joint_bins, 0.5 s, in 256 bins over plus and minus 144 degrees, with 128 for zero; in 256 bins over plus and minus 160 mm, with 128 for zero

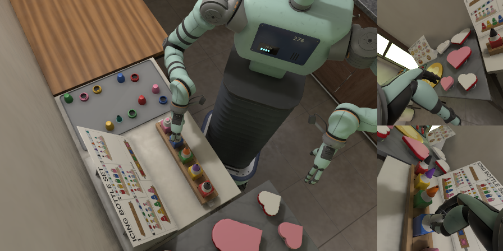R joints -4 30 -10 131 48 -99 52, 354 -254 118, -2 -1 -100, 100 8 -3, 16, tips 13 26 104, 17 54 105, 3 54 105. L joints 72 79 -80 143 68 -87 117, 374 210 245, 0 0 -100, -100 0 0, 81, tips 13 10 103, 18 -89 104, 3 -90 105. Torso joints 343. Base. Camera 800 -135 1137, -44 -8 -90, -31 95 7

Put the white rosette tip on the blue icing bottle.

128 128 128 128 128 128 128 65 127 118 130 128 135 130 128 133 129 128 128 128 128 128 128 128 255 128 128 128 128 128 128 128 128 128 128 128 128 128
